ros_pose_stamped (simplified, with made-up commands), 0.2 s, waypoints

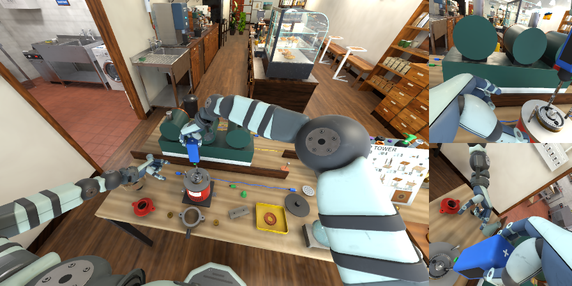R 508 174 1157, -2 -1 -100, 7 100 -1, 35, tips 4 11 103, 19 58 104, 6 60 104, -8 32 49. L 464 298 1015, 15 -85 -50, -98 -18 1, 49, tips 13 2 105, 13 -81 106, 5 -37 62, -9 -34 55. Base. Head 10 45. Camera 133 17 1565, 70 12 -71, 17 -98 0
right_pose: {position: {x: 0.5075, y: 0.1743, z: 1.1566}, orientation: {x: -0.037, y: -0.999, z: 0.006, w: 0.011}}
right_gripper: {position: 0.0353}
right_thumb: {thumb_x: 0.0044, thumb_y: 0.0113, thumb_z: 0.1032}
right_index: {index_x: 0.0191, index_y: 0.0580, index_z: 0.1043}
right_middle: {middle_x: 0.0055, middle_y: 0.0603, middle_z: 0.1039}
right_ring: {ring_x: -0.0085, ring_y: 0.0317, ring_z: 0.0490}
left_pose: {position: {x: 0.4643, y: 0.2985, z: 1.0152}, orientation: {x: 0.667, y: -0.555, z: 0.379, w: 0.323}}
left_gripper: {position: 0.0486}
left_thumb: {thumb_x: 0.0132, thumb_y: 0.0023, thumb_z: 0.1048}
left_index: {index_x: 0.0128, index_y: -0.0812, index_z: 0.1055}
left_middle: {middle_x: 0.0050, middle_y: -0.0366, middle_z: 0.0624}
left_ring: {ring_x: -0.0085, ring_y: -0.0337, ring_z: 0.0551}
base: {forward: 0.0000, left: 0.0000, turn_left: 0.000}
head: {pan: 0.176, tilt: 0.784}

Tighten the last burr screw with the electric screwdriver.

right_pose: {position: {x: 0.5064, y: 0.1731, z: 1.1510}, orientation: {x: -0.038, y: -0.999, z: 0.009, w: 0.014}}
right_gripper: {position: 0.0203}
right_thumb: {thumb_x: 0.0110, thumb_y: 0.0439, thumb_z: 0.0943}
right_index: {index_x: 0.0178, index_y: 0.0438, index_z: 0.1001}
right_middle: {middle_x: 0.0051, middle_y: 0.0455, middle_z: 0.0988}
right_ring: {ring_x: -0.0085, ring_y: 0.0312, ring_z: 0.0487}
left_pose: {position: {x: 0.4648, y: 0.2986, z: 1.0150}, orientation: {x: 0.667, y: -0.555, z: 0.378, w: 0.323}}
left_gripper: {position: 0.0489}
left_thumb: {thumb_x: 0.0133, thumb_y: 0.0020, thumb_z: 0.1047}
left_index: {index_x: 0.0128, index_y: -0.0815, index_z: 0.1055}
left_middle: {middle_x: 0.0051, middle_y: -0.0367, middle_z: 0.0618}
left_ring: {ring_x: -0.0085, ring_y: -0.0338, ring_z: 0.0551}
base: {forward: -0.0001, left: 0.0002, turn_left: 0.000}
